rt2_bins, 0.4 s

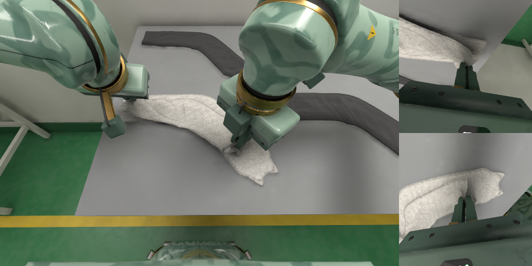R 407 -79 181, -2 2 -100, -80 -60 0, 4. L 518 160 190, 46 13 -88, -3 99 13, 3. Base. Head 0 60. Camera 257 0 471, 50 0 -87, 0 -100 0

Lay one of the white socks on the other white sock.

0 122 121 119 128 128 128 248 128 115 115 107 129 122 244 128 128 128 128 128
